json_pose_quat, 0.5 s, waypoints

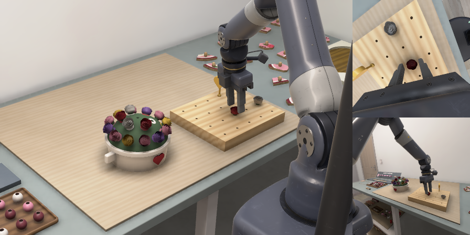R 504 -225 75, -3 -13 -99, -98 22 0, 40. Base. Camera -461 935 881, 63 -60 -50, -68 -74 3
{"arm": {"position": [0.504, -0.225, 0.075], "rotation": [0.055, 0.625, -0.778, 0.042], "gripper": 0.040}, "base": [0.000, 0.000, 0.000]}

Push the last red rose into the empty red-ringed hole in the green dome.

{"arm": {"position": [0.504, -0.225, 0.060], "rotation": [0.055, 0.625, -0.778, 0.043]}}
